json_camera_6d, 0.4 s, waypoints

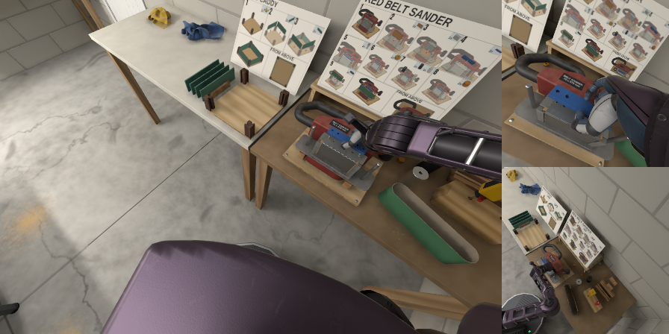R 277 -71 545, -25 32 92, 67 -63 40, 12, tips 18 23 91, 18 57 92, 5 38 53, -9 36 47, -18 35 43. Base. Head 19 61. Camera 627, 0 -48 -88
{"arm": {"position": [0.277, -0.071, 0.545], "rotation": [-0.698, -0.714, 0.055, 0.670, -0.626, 0.399], "gripper": 0.012, "thumb": [0.018, 0.023, 0.091], "index": [0.018, 0.057, 0.092], "middle": [0.005, 0.038, 0.053], "ring": [-0.009, 0.036, 0.047], "little": [-0.018, 0.035, 0.043]}, "base": [0.000, 0.000, 0.000], "head": [0.324, 1.069]}

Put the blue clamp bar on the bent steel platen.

{"arm": {"position": [0.278, -0.066, 0.553], "rotation": [-0.701, -0.711, 0.066, 0.671, -0.624, 0.401], "gripper": 0.000, "thumb": [0.020, 0.039, 0.084], "index": [0.018, 0.041, 0.083], "middle": [0.005, 0.038, 0.053], "ring": [-0.009, 0.036, 0.047], "little": [-0.018, 0.034, 0.044]}, "base": [0.000, 0.000, 0.000], "head": [0.324, 1.069]}
